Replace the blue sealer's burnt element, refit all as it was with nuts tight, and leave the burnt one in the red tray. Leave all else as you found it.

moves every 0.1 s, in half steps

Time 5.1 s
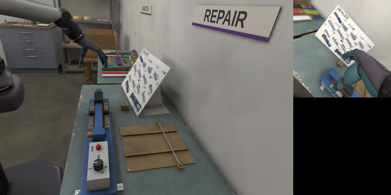C527 R443569457500600500587500548096t515488623i521606624m504606625r487607622l472604602e365499375

R498500500
R498496500
R498488500e500490500
R498476500e500478500
R498464500e500462500
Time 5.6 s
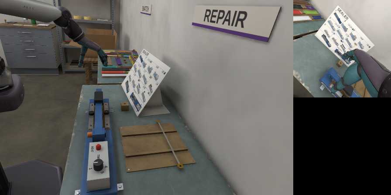C527 R443567457500600500587500548096t515488623i521606624m504606625r487607622l472604602e364498375

R498452500e500452500
R498442500e500448500
R500434500e498446498
R500436498e498448498
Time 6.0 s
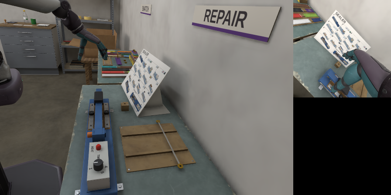C527 R443558458500600500587500548096t515488623i521606624m504606625r487607622l472604602e364490375

R500442498e498448498
R498448498e500448500
R498448500e500446500
R498446500e500446500
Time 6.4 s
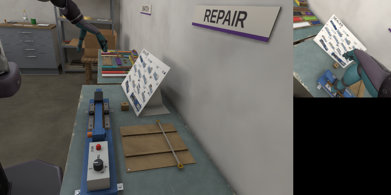C527 R443549457500600500587500548096t515488623i521606624m504606625r487607622l472604602e364481375

R500446500e500446500
R498446500e500448500
R498448500e500448500
R498446500e500448500
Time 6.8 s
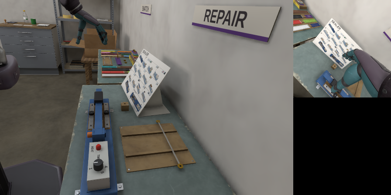C527 R443540457500600500587500548096t515488623i521606624m504606625r487607622l472604602e364472375

R498448500e500448500
R500448500e500448500
R498448500e500448500
R498448500e500448500
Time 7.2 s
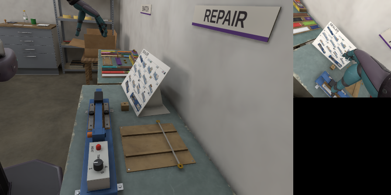C527 R443531457500600500587500548096t515488623i521606624m504606625r487607622l472604602e364463375

R498446498e500448500
R498448498e500448500
R500448498e500448500
R500450500e502448500
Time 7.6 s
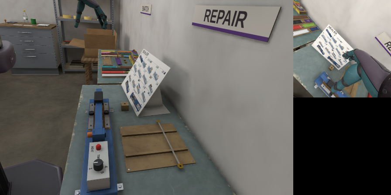C527 R443522457500600500587500548096t515488623i521606624m504606625r487607622l472604602e364454375

R498452500e502448500
R498458500e502446502
R498470500e502458502
hold
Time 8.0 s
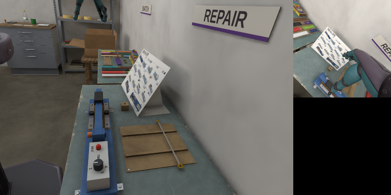C527 R443515457500600500587500548096t515488623i521606624m504606625r487607622l472604602e365446375

R498494500
hold
hold
B500497498
B499488491
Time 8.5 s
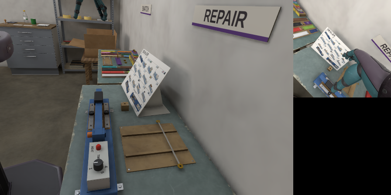C527 R443515457500600500588500548096t515488623i521606624m504606625r487607622l472604602e365445375

B498474480
B497459469
B496447461
B495439455
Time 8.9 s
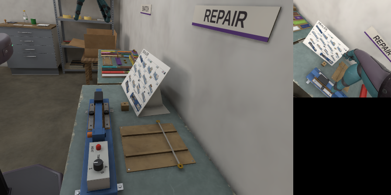C527 R452515435500600500591500541096t515488623i521606624m504606625r487607622l472604602e367445359

B494436452
B494437452
B494442455
B495450462
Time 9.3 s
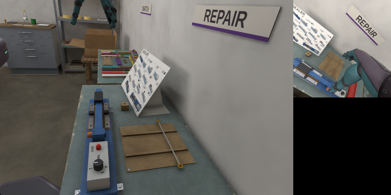C527 R463515394500600500596500529096t515488623i521606624m504606625r487607622l472604602e369445331

B497461471
B499475481
hold
hold
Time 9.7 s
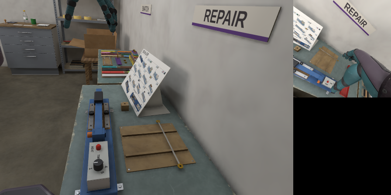C527 R466515375500600500597500523096t515488623i521606624m504606625r487607622l472604602e368445318

hold
hold
hold
hold
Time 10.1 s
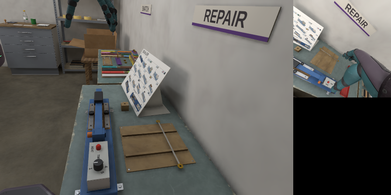C527 R466515377500600500597500523096t515488623i521606624m504606625r487607622l472604602e368445319

hold
hold
hold
E510503
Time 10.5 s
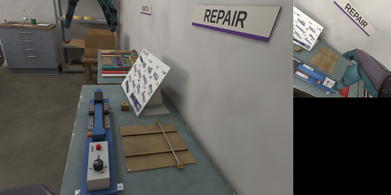C527 R466515376500600500597500523096t515488623i521606624m504606625r487607622l472604602e368445318

E536509
E569518
E596525
E605528
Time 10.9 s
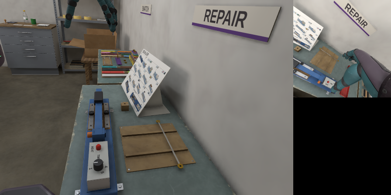C527 R466515376500600500597500523096t515488623i521606624m504606625r487607622l472604602e368445318

E592524
E561516
hold
hold
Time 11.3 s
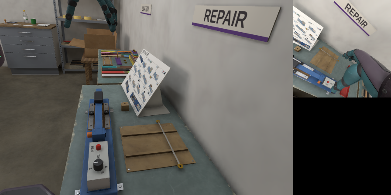C527 R466515376500600500597500523096t515488623i521606624m504606625r487607622l472604602e368445318

hold
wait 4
Ri499500500m500493500r500499500
Ri497500500m500467494r500480501l501492504
Ri495500500m501444473r501448487l503463506
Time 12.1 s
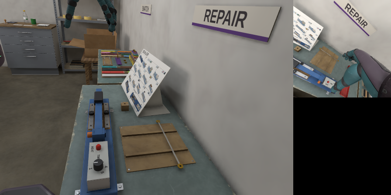C527 R466515376500600500597500523096t515488623i520606624m504595625r487602622l472603603e368445318

Ri495500500m502449457r502437457l507439486
Rm501471460r502457447l506446461
Rr502485460l505472455
Rm501497491r501499486l501496473
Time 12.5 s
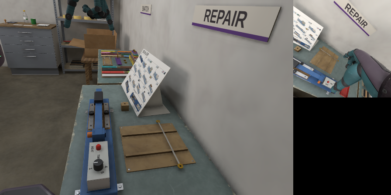C527 R466515376500600500597500523072t515488623i515605624m506544580r490540572l479538572e368445318

Rm501500494r500500498l500500491
Rr500500498
Rl500500498
R498500502502500500500
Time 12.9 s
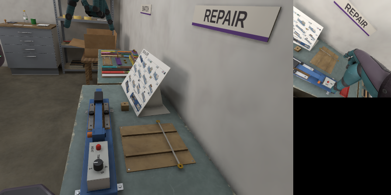C527 R466515376500600500597500523072t515488623i515605624m507544574r490540568l479538563e368445318

R498506510508500501500r500500498l500500498
R498512522516498501500l500500498e507506493
R499520534526498502500e510510489
R499524546536500502500e512512488
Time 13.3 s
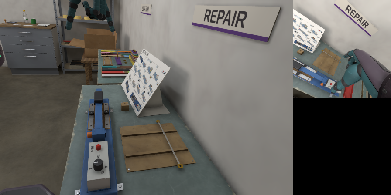C527 R466516380499600507597499524072t515488623i515605624m507544574r490540566l478539561e369446317

R499528559546502501500e519520481
R501528569556504503500e524524478
R502526573566508505500e529528472
R505522572572514506500e533532471
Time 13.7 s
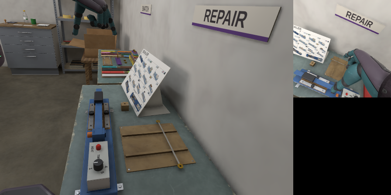C527 R466521391498593536598494521072t515488623i515605624m507544574r490540566l478539560e373449314

R510520564578522506500e537538470
R516518553580532507500
R522522538579540511500
R527528519577550512500
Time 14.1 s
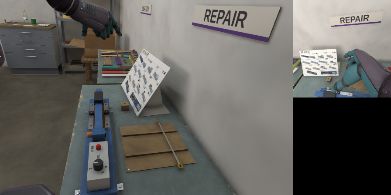C527 R469523403503568574600493502072t515488623i515605624m507544574r490540566l478539560e380456309

R531540497572558516500e552548476
R530558475564566520500e554550480
R524578453555572523500e556554481
R514598435542576527500e557552487
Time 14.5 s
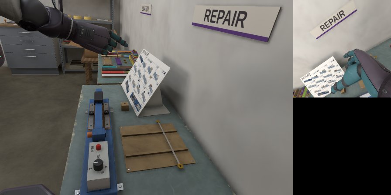C527 R475531401527536589594510468072t515488623i515605624m507544574r490540566l478539560e389465305

R498612423532576529500e554550490
R481622414519576533500e553546496
R464628409509572534500
R448624411501566535500
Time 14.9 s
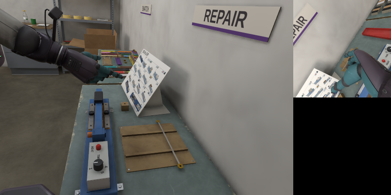C527 R475550387558531576568533435072t515488623i515605624m507544574r490540566l478539560e397473303

R435616415493560533500
R426602421487552530500
R426586429483544528500
R431568440484536524500e530530505
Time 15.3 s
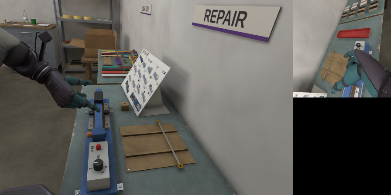C527 R466568374570544556541539417072t515488623i515605624m507544574r490540566l478539560e404480304

R441550452485528520500e522524502
R455534466487520516500
R471520479
R484510489495506505500
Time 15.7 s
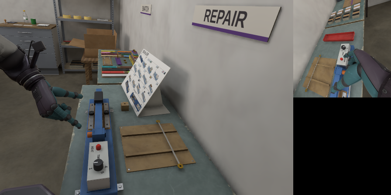C527 R456577364572557539522535409072t515488623i515605624m507544574r490540566l478539560e407483304

hold
hold
R500498502
hold
hold
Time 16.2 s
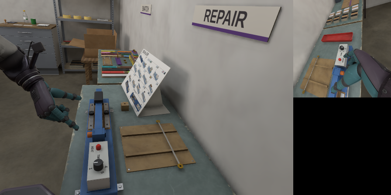C527 R455578364572558538521534408072t515488623i515605624m507544574r490540566l478539560e408483305

hold
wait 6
R493540503t500508502i500486502
R489578506t500512502i500483502
R489610508t500511501i500485501
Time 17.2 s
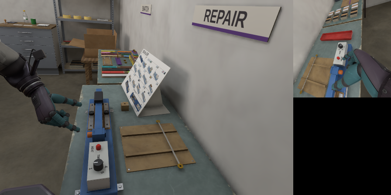C527 R455585364572558538521534408056t515497625i515591626m507544574r490540566l478539560e411489304

R494610509t500511500i500489500e542624503
R511594510500498500500t500509500i500489500
R526572512t500510500i500489500
R539544510t500510500i500489500
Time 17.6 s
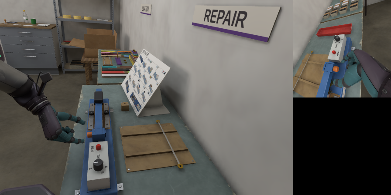C527 R457600366572558539522534409038t515508625i515578626m507544574r490540566l478539560e417506305

R539524510500500500500t500509500i500495500
R527508506t500509500i500496500
Rt500504500
Rt500509498i501486497m500500499r500501499l501500498
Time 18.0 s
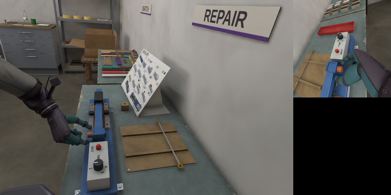C527 R462603367572558539521534409026t515517625i515573626m507544574r490540566l478539560e420509307

Rt500504500i500499500m499500500r500501500l501500499
Rt500513498i501489498m500500499r500500499l500500499
Rt500500501i499507501m500500501r500500501l500500501
Rt500498500
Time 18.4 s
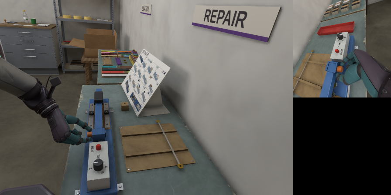C527 R462602367572558539521534409015t515525624i516567625m506544574r490540566l479539560e420508308

hold
R496498501
hold
hold
hold
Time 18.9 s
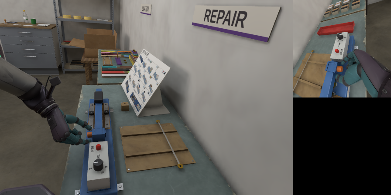C527 R461602367572558538521534409022t515521624i515572625m506544574r490540566l479539560e420508308

hold
hold
R498500502
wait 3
Rt500505500i500495500
hold
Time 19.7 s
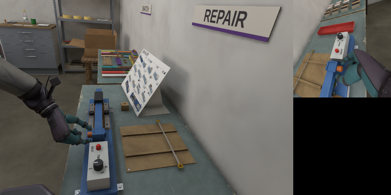C527 R461602367572558538521534408021t515522624i515572625m506544574r490540566l479539560e420509308

Rt500505500i500495500
Rt500504500i500495500
Rt500504500i500495500
Ri500495500
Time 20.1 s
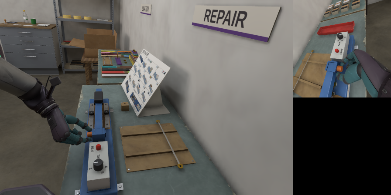C527 R461602367572558538521534409011t515528624i515564625m506544574r490540566l479539560e420509308

Rt500504500i501495500
Rt500504500i501495500
Rt500504500i500499500
Rt500501500i500496499
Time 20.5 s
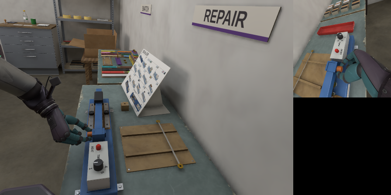C527 R461602367572558538521534408007t515531625i515563626m506544574r490540566l479539560e420509308

Rt500506498i501491497m500500498r500500498l500500498
Rt501512496i502485495m500500497r500500497l501500497
Rt501513496i502485495m500500497
Rt501514496i503485495m500500497r500500497l501501497
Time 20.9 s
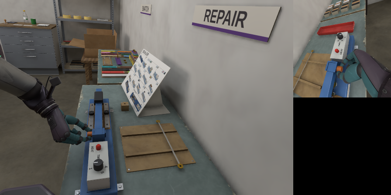C527 R461602367572558538521534408006t515532624i515561625m507544571r490540563l479539557e420509308

Rt501513496m500500497r500500497
Rm500500497l500500497
Ri502485495m500500497r500500497l500500498
hold
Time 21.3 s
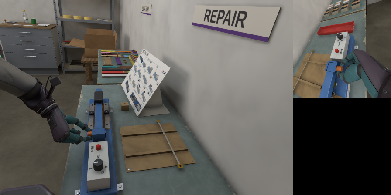C527 R461602367572558538521534408006t515532624i516561625m507544568r490540560l479540554e420509308

Rm500500497r500501497l500501498
R492498499
R482498497m500500497r500501498l500501498
R466498495
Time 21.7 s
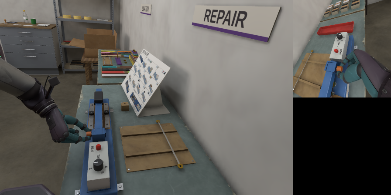C527 R460602367572558538521534408006t515532624i516561625m507544565r491541557l479541552e419509307

R451498490m500501498r499501499l500501499
R439494488
R434488485
R443484489m500500499r500501499
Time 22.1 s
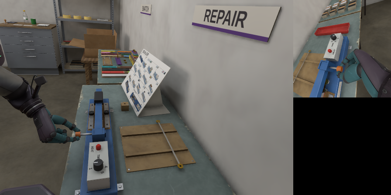C527 R451601365572558539522534409006t515532624i516561625m507545563r490542557l478541551e417509305

R465488492
hold
R496498499
hold
hold
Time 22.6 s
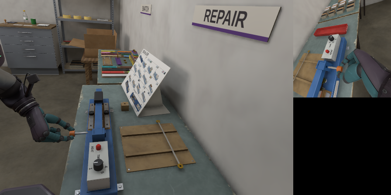C527 R448600364572558538521534408006t515532624i516561625m507545563r490543556l478541551e415509304

R504456515476490498500
R511416532452480498500e559454560
R521398560432472497500
R529412582425468498500
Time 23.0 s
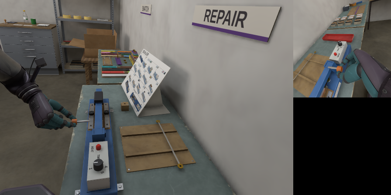C527 R449591368569565532530515406006t515532624i516561625m507545563r490543556l478542551e423503311

R536428601425466500500
R542436614425464502500e600456674
R543444622426462506500e579422703
R544452627428460509500e551390723
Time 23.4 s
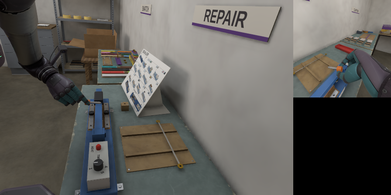C527 R457579387562577513552472419006t515532624i516561625m507545563r490543556l478542551e440496339

R548464629431460511500e518378730
R550474632433458514500e491396707
R551484634435458516500
R551490634434456520500
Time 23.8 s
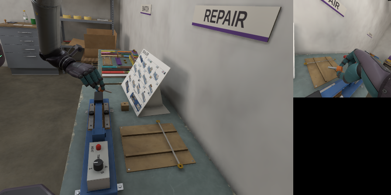C527 R465575409555583495571450450006t515532624i516561625m507545563r490543556l478542551e441478374

R553494634436456522500
R554496632437454526500
R554498632439454529500e480490572
R552500630438454531500t502514496e484498562
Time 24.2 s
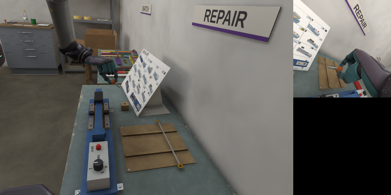C527 R473575428547586479585450484006t515532624i516561625m507545563r490543556l478542551e437474390

R549512621440454533500e489512557
R545528613441454537500e495524554
R539556595445454540500
R534580580447456542500
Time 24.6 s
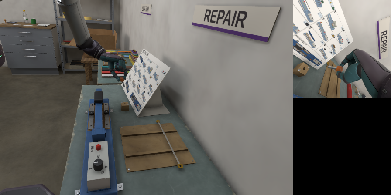C527 R481581450536583458593473526006t516532624i516561625m507545563r490543556l478542551e436477400

R525600561453460541500
R519606546460466536500
R510602526474476524500
R506590511
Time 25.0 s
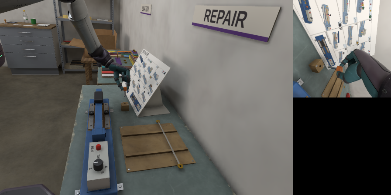C527 R484598457529579446589499546006t516532624i516561625m507545563r490543556l478542551e437490408

R500560500
R498530498
hold
hold
